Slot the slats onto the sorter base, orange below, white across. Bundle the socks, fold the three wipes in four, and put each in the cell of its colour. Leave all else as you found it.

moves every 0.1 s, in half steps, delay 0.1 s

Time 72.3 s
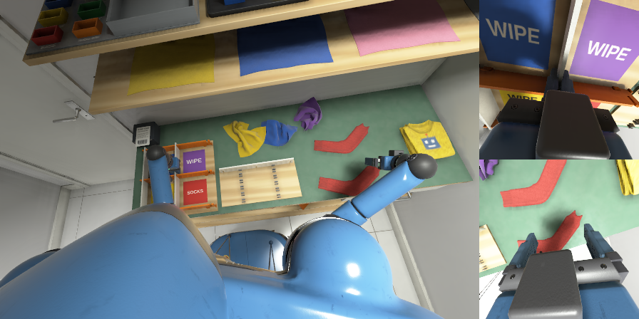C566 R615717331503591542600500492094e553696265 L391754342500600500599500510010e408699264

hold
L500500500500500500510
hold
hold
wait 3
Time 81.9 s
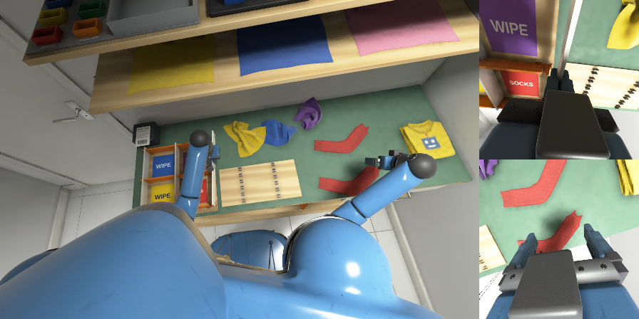C566 R615717331503591542600500492094e553696265 L438738347500600501600500509010e422696270

L462516496
L474512496
L486506498
hold
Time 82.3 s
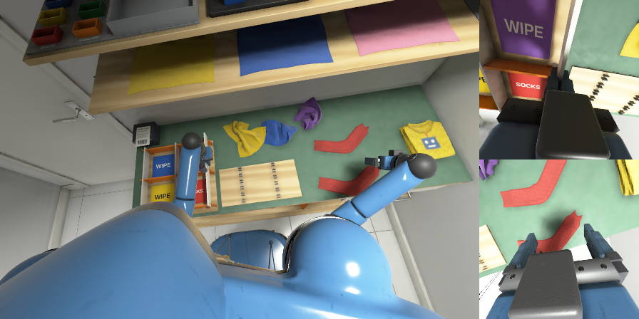C566 R615717331503591542600500492094e553696265 L432741346500600501599500510010e420697268

hold
hold
hold
hold
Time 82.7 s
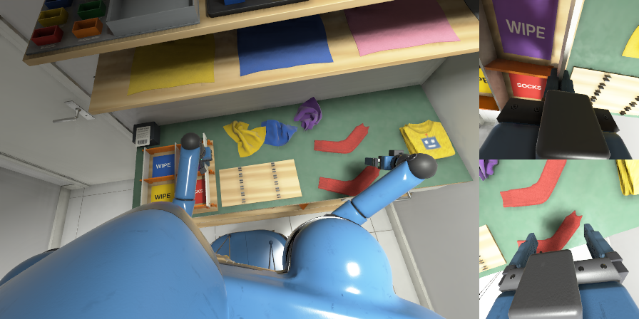C566 R615717331503591542600500492094e553696265 L432741346500600501599500510010e420697268

L500500500
L500502500
L502506500
L502508500
L500508500
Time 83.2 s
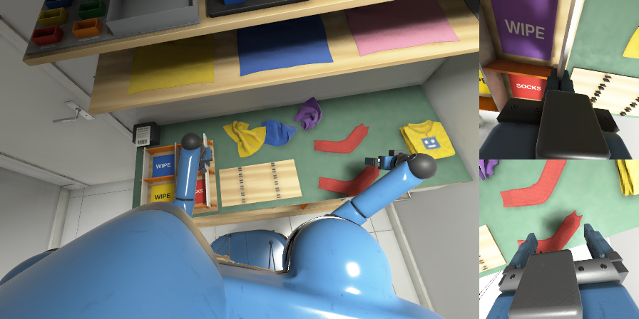C566 R615717331503591542600500492094e553696265 L432742346500600501599500510010e420697268

L500510500
L500510500
L500510500
L500510500
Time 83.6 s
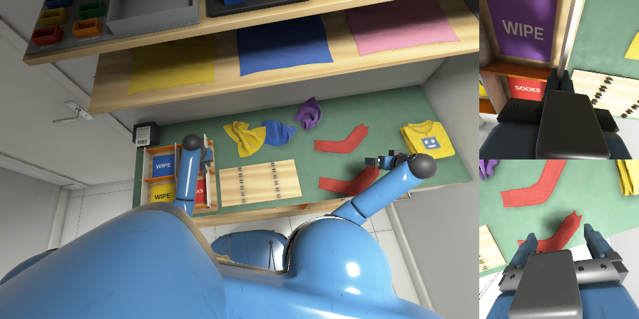C566 R615717331503591542600500492094e553696265 L432745346500600500599500510010e420697268

L500510500
L500510498
L500510498
L500510500
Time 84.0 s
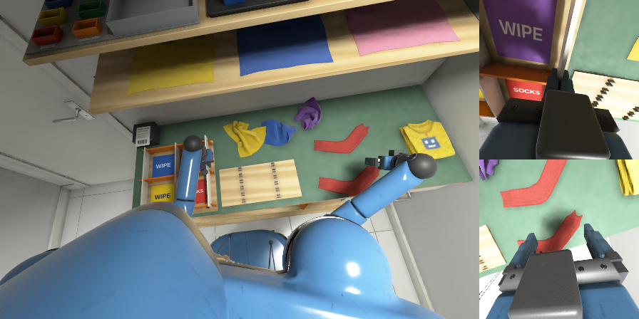C566 R615717331503591542600500492094e553696265 L432747346500600500599500510010e420698267

L500510500
L500510500
L498510500
L498510500
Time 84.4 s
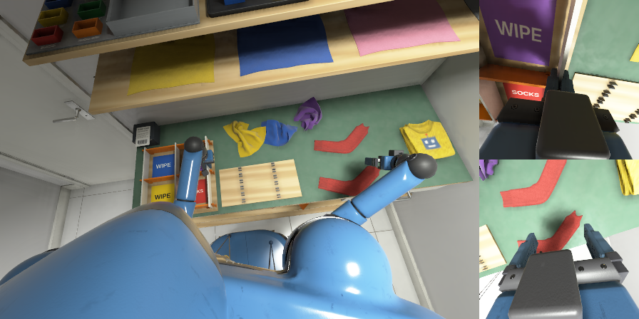C566 R615717331503591542600500492094e553696265 L432750346500600501599500510010e420698267

L500510500
L500510500
L500510498
L500510498
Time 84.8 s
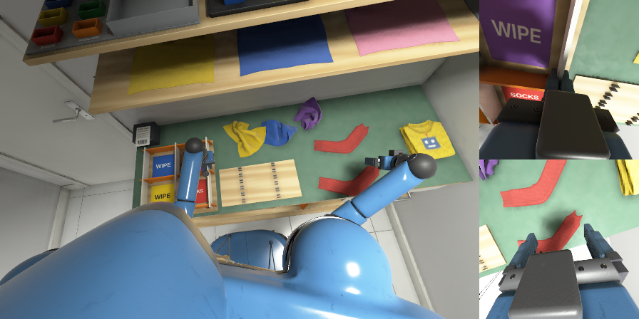C566 R615717331503591542600500492094e553696265 L432752346500600501599500510010e420698267

L500510500
L500508500
L500508500
L500508500
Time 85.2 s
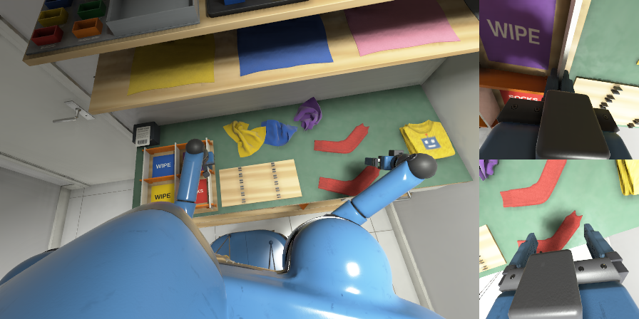C566 R615717331503591542600500492094e553696265 L432754346500600500599500510010e420698267

L500508500
hold
hold
L500500502
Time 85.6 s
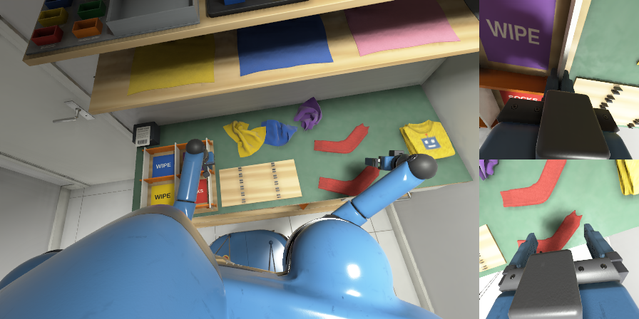C566 R615717331503590542600500492094e553696265 L432754346500600501599500510010e420698267

hold
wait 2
L500500500
hold
hold
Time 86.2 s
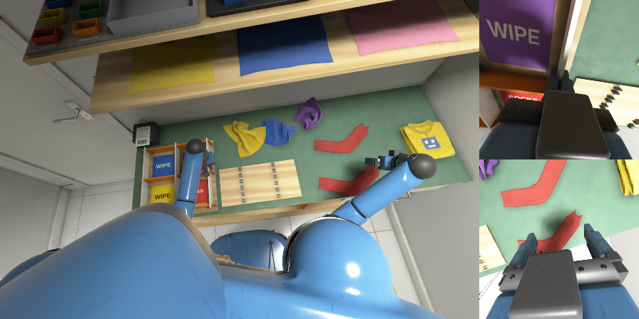C566 R615717331503591542600500492094e553696265 L432754346500600500599500510010e420698267

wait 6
L500500500500500500510
hold
hold
hold
hold
hold
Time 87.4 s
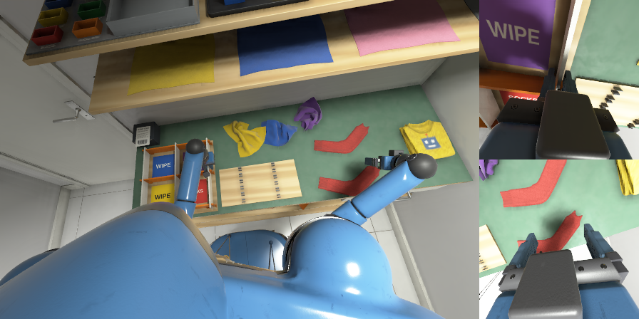C566 R615717331503591542600500492094e553696265 L432754346500600500599500510020e420698267

hold
hold
R486502502498498500500
R471506504496496499495 L500496498
R453510505492494499500 L498488498
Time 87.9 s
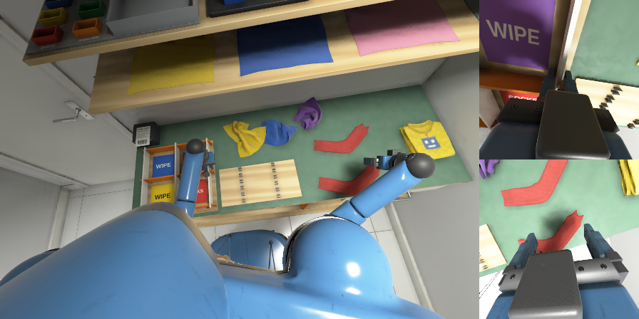C566 R612718331503591541600500494094e551697265 L432754346500600501599500510020e420698267

R438514507490492500491 L498480500
R424518511490490500500 L500472500
R415520511488488500496 L500468500
R411520511486488500500 L500468500
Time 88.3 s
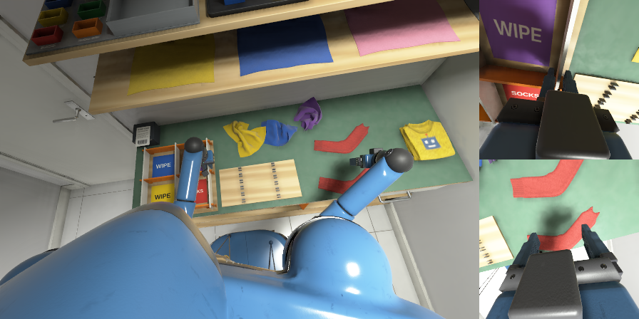C566 R594722334500595532600499502081e543699264 L432747346500600501599500510020e420698267

R411520511486488500496 L500468498
R411520511486488500500 L501470492
R411520511488488500496 L500472486500500500503
R411520511488488500500 L499478478498504500500
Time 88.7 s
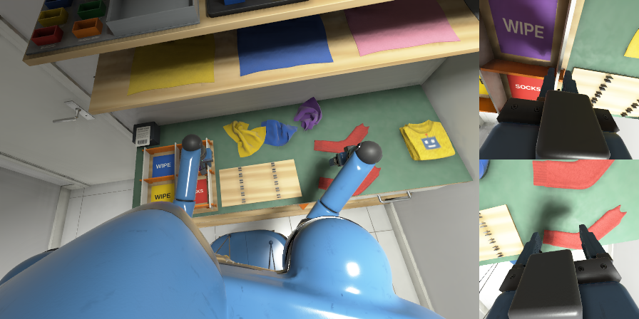C566 R577727336499597523599499510073e535701263 L432742345500600501599500510020e420698267

R411518511486488500495 L502484474498510500504
R412516507488488500500 L502492472500512500500
R411516499490486500496 L501496468500510500506
R410514490492484499500 L501498468500508500500
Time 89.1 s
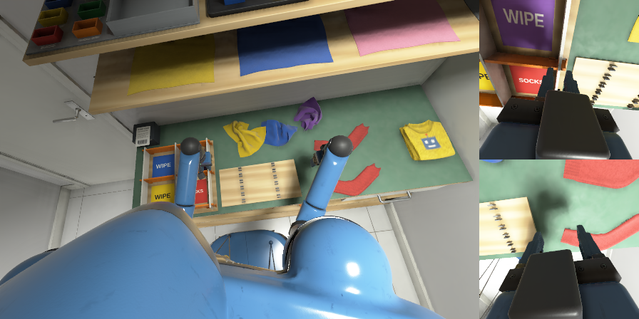C566 R557731337498599514598500520064e529702261 L433739338500600500600500503026e419700261

R412512483496484499495 L503500466500510500500
R410510478496484499500 L503500466500510500500
R412510479496484499496 L503500468500510500503
R412510481496484499500 L503500468500508500500
